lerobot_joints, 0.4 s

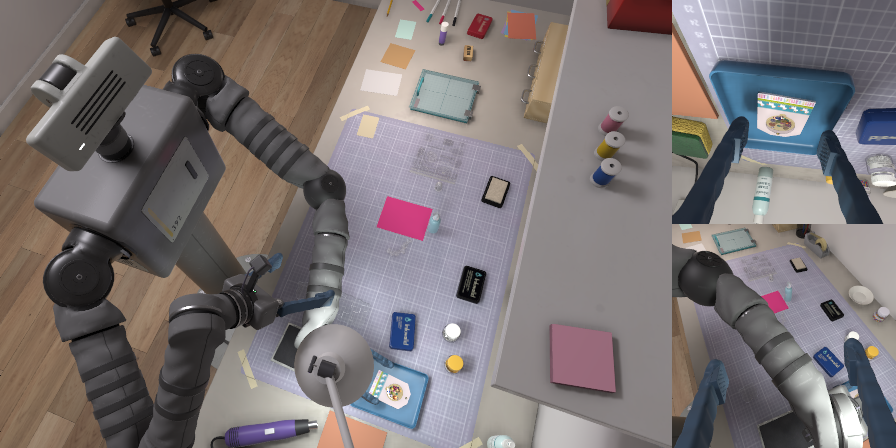R joints 58 46 -29 139 -126 103 -28, 415 -87 386, 34 65 -68, 93 -32 16, 124. L joints 67 -9 -92 66 59 -88 106, 610 -177 56, 58 -5 -81, 9 100 0, 76. Camera 628 -320 1262, -20 38 -90, 94 34 -6
{"right_j1.pos": 57.7, "right_j2.pos": 46.4, "right_j3.pos": -28.8, "right_j4.pos": 138.6, "right_j5.pos": -125.5, "right_j6.pos": 102.6, "right_j7.pos": -27.7, "right_grip.pos": 100, "left_j1.pos": 67.1, "left_j2.pos": -9.5, "left_j3.pos": -92.3, "left_j4.pos": 66.5, "left_j5.pos": 59.2, "left_j6.pos": -88.3, "left_j7.pos": 106.1, "left_grip.pos": 61}

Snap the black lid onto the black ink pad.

{"right_j1.pos": 57.8, "right_j2.pos": 46.3, "right_j3.pos": -28.9, "right_j4.pos": 138.7, "right_j5.pos": -125.6, "right_j6.pos": 102.7, "right_j7.pos": -27.6, "right_grip.pos": 100, "left_j1.pos": 69.2, "left_j2.pos": 2.9, "left_j3.pos": -90.0, "left_j4.pos": 80.2, "left_j5.pos": 62.7, "left_j6.pos": -92.8, "left_j7.pos": 107.3, "left_grip.pos": 98}
